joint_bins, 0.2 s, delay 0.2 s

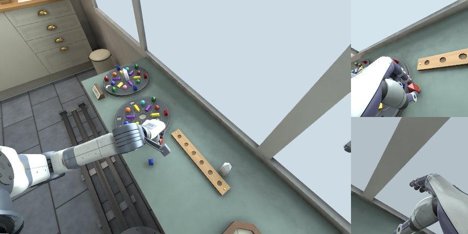R joints 93 20 -65 84 57 -97 54, 641 -63 395, 0 0 -100, 100 0 0, 96, tips 15 -12 123, 21 106 124, 4 106 125, -13 107 122, -28 104 102. L joints -10 32 -7 137 -1 -92 52, 408 305 70, 6 3 -100, -87 -49 -7, 6, tips 15 -31 124, 16 -59 126, 6 -44 68, -10 -41 60, -21 -40 54. Torso joints 719. Camera 276 11 632, 35 49 -79, 81 -59 -1

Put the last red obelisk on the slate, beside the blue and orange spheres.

128 128 128 128 128 128 128 255 128 128 128 128 128 128 128 128 128 128 128 128 128 128 128 121 133 154 120 139 130 127 0 128 128 128 128 128 128 128 128 128 128 128 128 128 128 128 128
